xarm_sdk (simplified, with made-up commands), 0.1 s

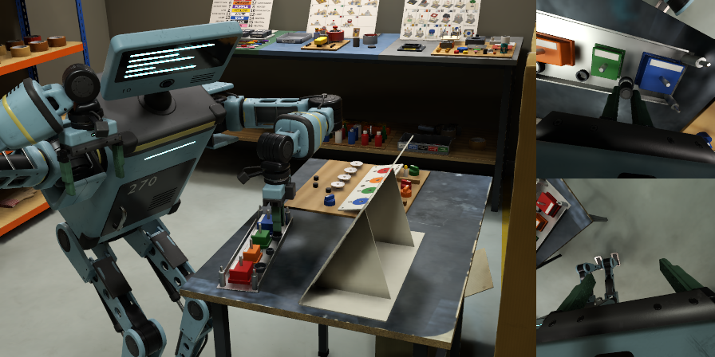R 342 -323 278, 0 0 -100, 0 -100 0, 110. L 462 108 45, 0 1 -100, -47 88 0, 20. Base. Camera 1480 -999 776, -64 67 -37, 74 67 -4
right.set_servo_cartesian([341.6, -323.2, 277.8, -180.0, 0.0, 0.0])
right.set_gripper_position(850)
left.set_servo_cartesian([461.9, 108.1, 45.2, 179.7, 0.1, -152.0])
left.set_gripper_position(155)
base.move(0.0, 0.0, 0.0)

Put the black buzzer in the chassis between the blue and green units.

left.set_servo_cartesian([461.9, 108.1, 41.2, 179.7, 0.1, -151.9])
left.set_gripper_position(1)
base.move(0.0, -0.1, 0.0)
